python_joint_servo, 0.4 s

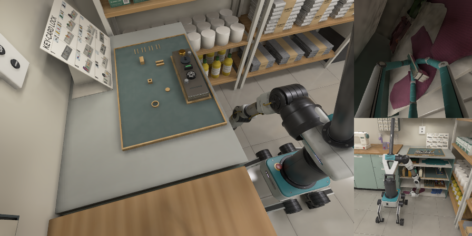R joints 35 31 -76 37 -111 -54 -8, 511 -252 74, 89 18 -42, -40 -15 -91, 17, tips 0 -12 199, 14 8 199, -14 9 200. Torso joints 13. Base. Camera 673 123 1466, -7 -53 -84, -97 24 -7
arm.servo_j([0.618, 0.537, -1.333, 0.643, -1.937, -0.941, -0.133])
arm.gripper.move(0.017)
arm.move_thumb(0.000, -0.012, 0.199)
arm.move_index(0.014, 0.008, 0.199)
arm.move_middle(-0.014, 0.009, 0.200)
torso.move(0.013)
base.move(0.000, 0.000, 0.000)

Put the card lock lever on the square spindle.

arm.servo_j([0.649, 0.523, -1.334, 0.626, -1.940, -0.916, -0.125])
arm.gripper.move(0.003)
arm.move_thumb(0.000, -0.007, 0.197)
arm.move_index(0.006, 0.004, 0.197)
arm.move_middle(-0.005, 0.003, 0.197)
